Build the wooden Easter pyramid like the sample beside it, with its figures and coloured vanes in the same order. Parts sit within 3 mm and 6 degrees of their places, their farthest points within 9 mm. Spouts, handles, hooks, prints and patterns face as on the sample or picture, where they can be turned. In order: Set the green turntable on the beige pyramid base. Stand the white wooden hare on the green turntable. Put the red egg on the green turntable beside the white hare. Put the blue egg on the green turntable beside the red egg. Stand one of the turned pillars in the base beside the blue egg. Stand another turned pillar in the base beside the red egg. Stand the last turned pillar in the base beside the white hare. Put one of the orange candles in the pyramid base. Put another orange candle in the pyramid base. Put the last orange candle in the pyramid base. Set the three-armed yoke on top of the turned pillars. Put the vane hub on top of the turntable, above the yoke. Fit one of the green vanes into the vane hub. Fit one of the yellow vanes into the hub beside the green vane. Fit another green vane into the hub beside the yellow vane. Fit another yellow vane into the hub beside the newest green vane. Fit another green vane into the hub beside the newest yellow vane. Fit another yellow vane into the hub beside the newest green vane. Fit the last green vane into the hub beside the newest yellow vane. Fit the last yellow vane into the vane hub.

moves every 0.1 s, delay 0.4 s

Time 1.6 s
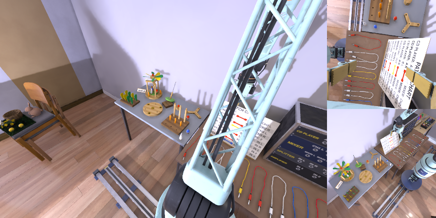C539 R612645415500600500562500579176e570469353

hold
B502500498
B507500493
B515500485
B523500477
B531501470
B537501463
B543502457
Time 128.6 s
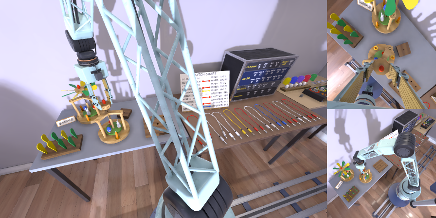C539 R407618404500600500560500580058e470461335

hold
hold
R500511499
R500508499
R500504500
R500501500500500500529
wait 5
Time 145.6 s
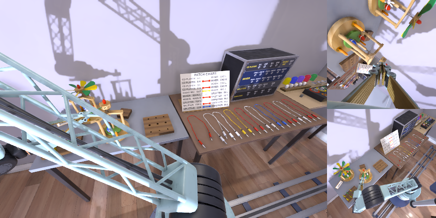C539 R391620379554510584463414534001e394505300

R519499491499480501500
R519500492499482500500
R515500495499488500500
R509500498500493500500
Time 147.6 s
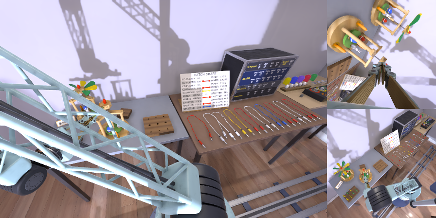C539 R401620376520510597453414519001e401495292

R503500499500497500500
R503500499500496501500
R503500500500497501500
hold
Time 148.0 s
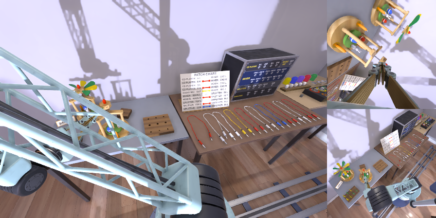C539 R401620376520510597453414519001e401495292

hold
hold
R499499500499500500500
R499498500498500500500
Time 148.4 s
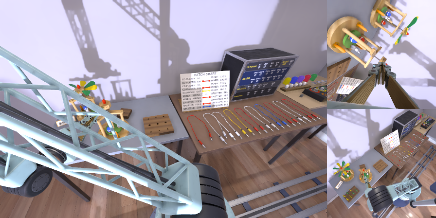C539 R403620376515510598453413516001e402494291

R499498500498500500500
R499500500499500500510
R500500500500500500504
R500500500
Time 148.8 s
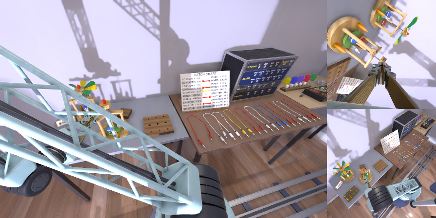C539 R402620376515512598453413518001e403493291

hold
hold
hold
hold
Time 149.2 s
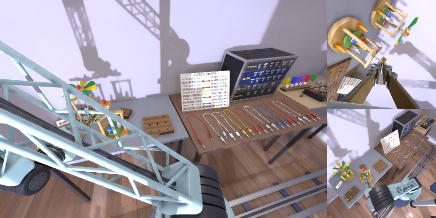C539 R402620376516512598453414518010e404492291

hold
R500500498500500500520
R499499493
R497498483
R495497473500500501500
R488499463498503504500
R481503459495507508500
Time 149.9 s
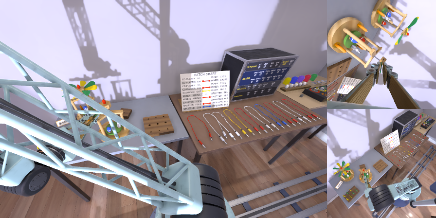C539 R402620374515512598453414518011e404492290

R471509468489515516500
R465514482484521523500
R461517498480524527500
R460518506480524528500
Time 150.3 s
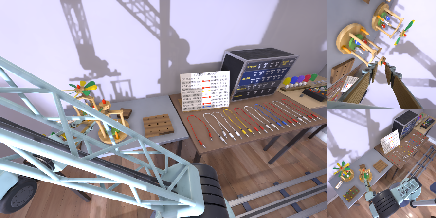C539 R397620361518516597459412522030e405490279

R461518514479524528500
R462517518479523528500
R463516522480523528500
R462517523480523528500
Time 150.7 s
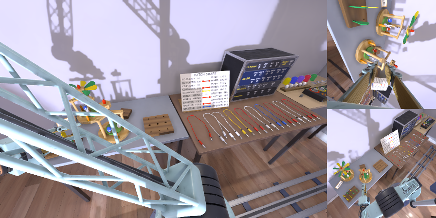C539 R382626356537547580502413550030e411485285

R461517524480524528500
R462516525480525528500
R461517525480526528500
R459518526481525528500
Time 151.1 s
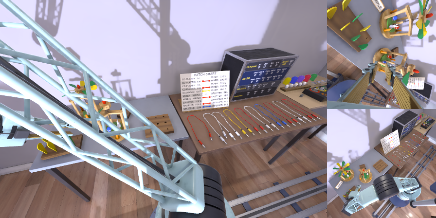C539 R367633364537579549550439561030e416482304

R458517526484521524500
R460516525488516518500
R469514517494509511500
R482509510498503506500
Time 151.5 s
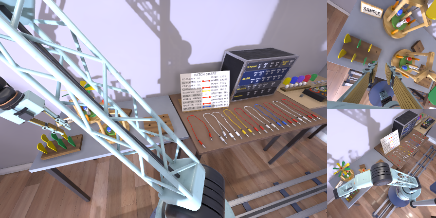C539 R351641373517597514586478546030e420485323

R493503503
hold
hold
hold
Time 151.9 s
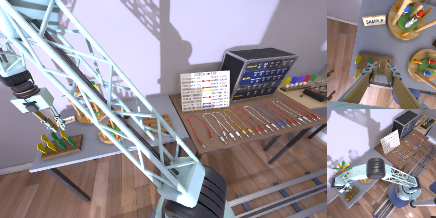C539 R338646380504600501594496533030e418491334

hold
hold
hold
R500504500500500500486
